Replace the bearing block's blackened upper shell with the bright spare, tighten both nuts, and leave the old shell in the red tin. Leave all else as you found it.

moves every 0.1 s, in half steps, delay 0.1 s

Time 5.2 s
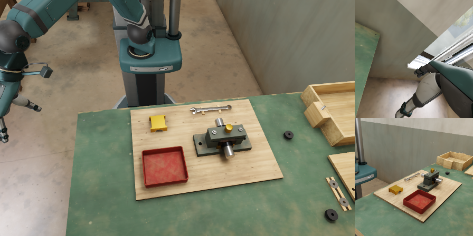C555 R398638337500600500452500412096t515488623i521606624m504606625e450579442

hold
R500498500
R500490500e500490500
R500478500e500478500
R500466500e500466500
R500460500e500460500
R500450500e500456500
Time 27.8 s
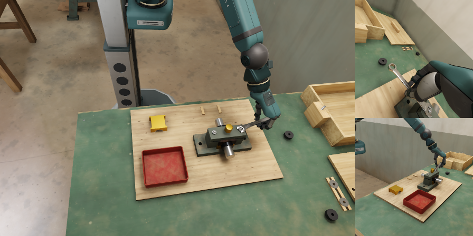C555 R582653355502600503554501416008t517533625i521556625m504554625e521550435

R502506502494482511500
hold
hold
Rt498523491m500494496
hold
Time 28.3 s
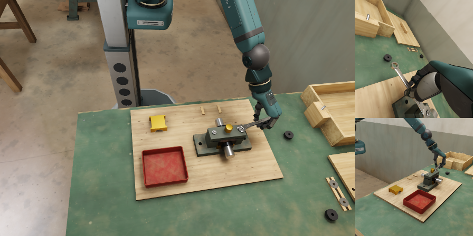C555 R582654355495600498563502423007t518533625i521557625m504553625e522550435

R499498504
R481500527498498500500
R461502552494498497500
R455504554496500497500t498521493i499484494
R455502539498502498500t498517494i499482493m501487494
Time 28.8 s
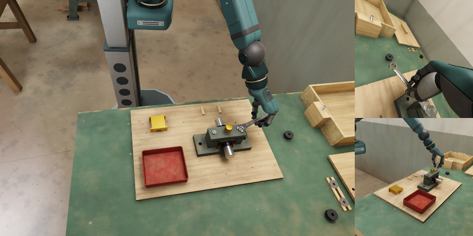C555 R580654359496600496564499423008t516536624i521559626m504558626e520546437

R469500515
R481504503502502500500
Rt500519493i497486494
hold
hold
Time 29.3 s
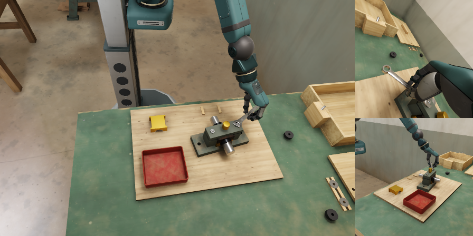C555 R575654364497600495563498422008t515535624i523557626m504558626e518542440

R497498495
R503496492
R503496494
R501498496
R502498500500498502500
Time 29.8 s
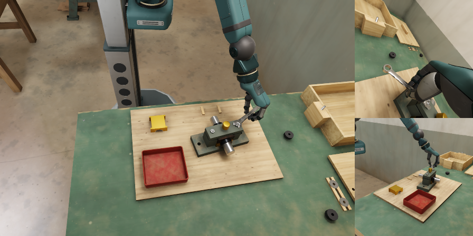C555 R576654363497600495563498422008t515534625i520556625m504557626e518543440

hold
R501500504
R503500505
R503498505500500500500
hold
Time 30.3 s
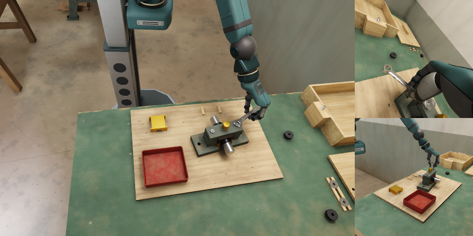C555 R576654364496600495564499423008t515533625i520556625m504557626e519543440

hold
hold
R502500502
R503500505500498500500
R505500509
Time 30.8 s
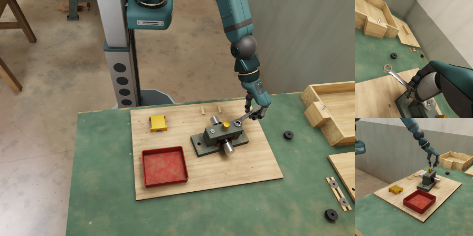C555 R577654365497600496564499423008t515533625i520556625m504557626e519542440

R507498509
R506496511500498500500
R506492511
R506482511500498500500
R507474509500498500500
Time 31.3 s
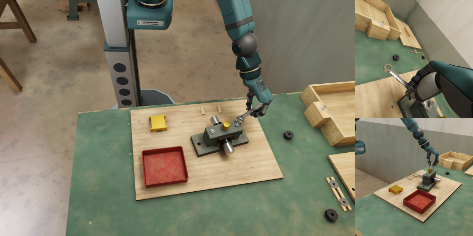C555 R578653367497600495565499424008t515533625i520556625m504556625e519542441

R511474506498500498500
R518478501495500493500
R522480500492502489500
R527478498490502486500
R531476499490502486500
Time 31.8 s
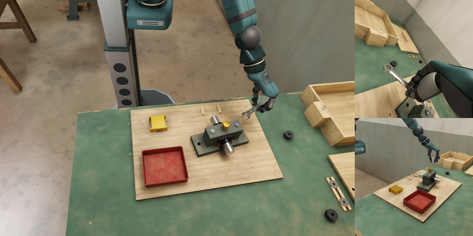C555 R583647368502600491565492424008t515533625i520556625m504556625e519539444

R531476499490502486500
R527478498492502487500
R520482499494502489500
R512490500
R504496501498500498500
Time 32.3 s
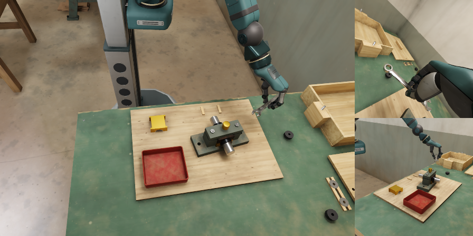C555 R589641367513598484562480424008t515533625i520556625m504556625e519538446

hold
hold
R500500500 B499500501
B492500501
B479500500
B463500500
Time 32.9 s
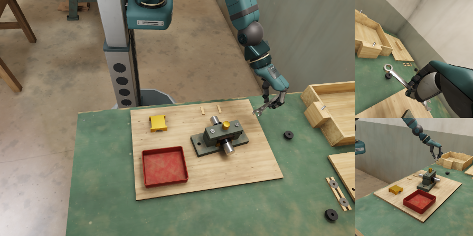C555 R589641367513598484562479425008t515533625i520556625m504556625e519538446

B451500500
B442500500
Rt499520493m500488493 B439500500
B439500500
B445500500
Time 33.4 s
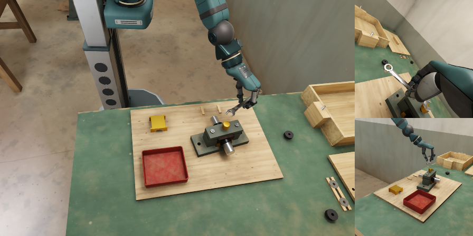C555 R564641366513598484562479425008t515533625i520556625m504556625e494538445

B454500500
B468500500
B483500500
hold
hold
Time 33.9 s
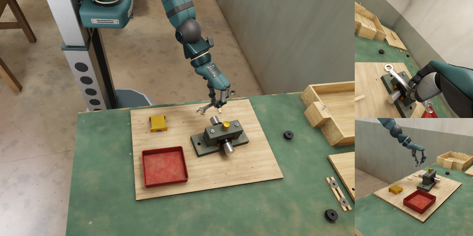C555 R543641365514598484562479425008t515533625i520556625m502555624e473538444

hold
hold
hold
hold
hold
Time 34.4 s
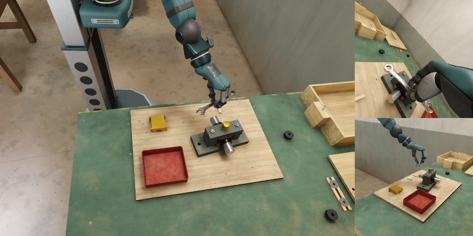C555 R543641365513598484562479425008t515533625i520556625m502555624e473538444

hold
R518500501504500501500
R540502502508498501500
R558504503512496504500t498522492m502490495
R566504505513496504500
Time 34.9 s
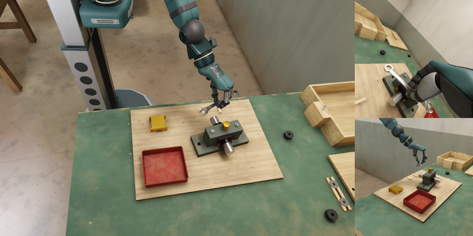C555 R547641366513598487563482424008t515533625i520556625m502555624e475539444

R576502504513498504500
R580504505513498504500
R582506507515498505500
R580506507513498504500
R574506506512498504500
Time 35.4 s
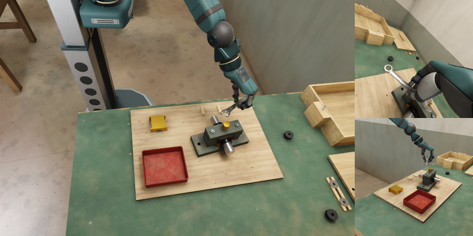C555 R566643367508600500565494424008t514533625i520556625m503555625e485550441

R562510504510500504500
R542518503508500503500
R522524502
R508518501
hold
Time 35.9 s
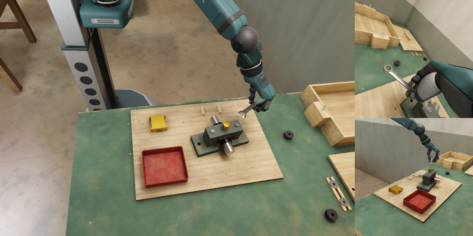C555 R579647368505600508566503425008t514533625i520556625m503555625e493563438

hold
hold
R500504500
R500508500500498502500
R500508500
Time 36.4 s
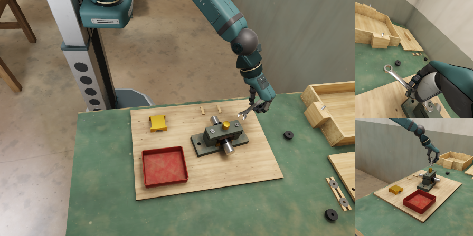C555 R580648368505600508566503425008t514533625i520556625m503555625e493564438

hold
hold
hold
R497506495
R495514493500500502500
R495518493
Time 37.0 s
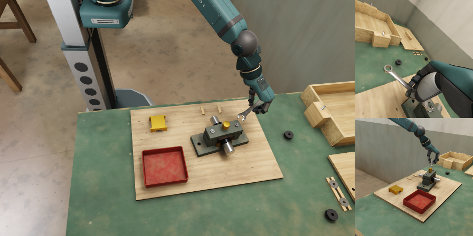C555 R579650368504600508567503425008t514533625i520556625m503555625e494565438

R495514493
R495508491
R495504491
R495502493
R492500497498498502500
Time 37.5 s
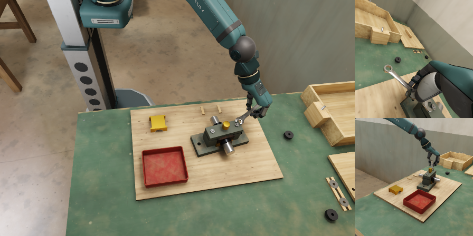C555 R578653366503600508566504425008t514533625i520556625m503555625e494567437

R492502501495492503500
R492502501493490503500
R496500497498498500500
R502496490505510497500
R504492487509516495500
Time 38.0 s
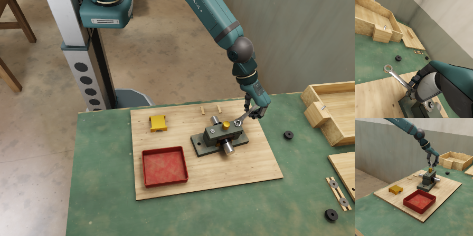C555 R577653366502600505569502428008t514533625i520556625m503556625e493566437

R504492487509516495500
R499498496502504498500
R495504503493490503500
R492508509491484507500
R493506507491484507500
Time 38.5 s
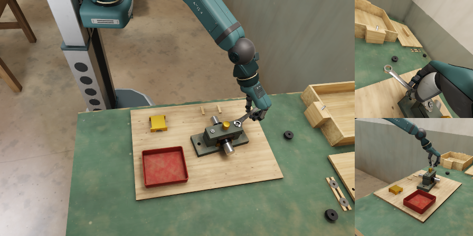C555 R577653364504600508565503424008t514533625i520556625m503556625e493568436

R496500499498498502500
R500494490505510497500
R502494490507512495500
hold
hold
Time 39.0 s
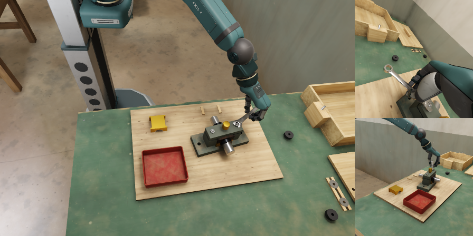C555 R576653363503600507566503425008t513533625i520556625m503556625e493568435

hold
R500502502495490503500
R502506502490480509500
R503508505486474512500
R503508505486470512500
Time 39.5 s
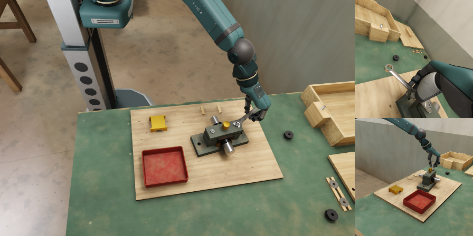C555 R576653363500600504570503428008t514533625i520556625m503555625e493568436

R503506505486472512500
R503504505488476512500
R504500503493484507500
hold
Rt496522492i501486494m501493496
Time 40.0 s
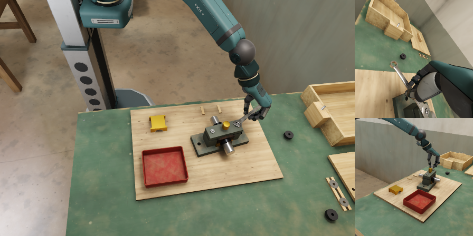C555 R576655364491599493583503445008t516532625i520557625m503553624e494569436

hold
R497500504
R472502522497502495500
R447502540493502491500t495523492i498487495m501494497
R445502540493504491500
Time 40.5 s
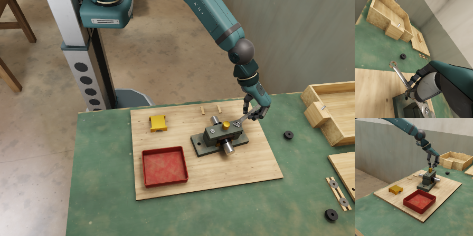C555 R575655364492599491583501444008t516533625i523558626m503554624e493566437

R460500520t498519493m502487494
R485504504t504520493i499490496
hold
Rt508522493i499493497
hold
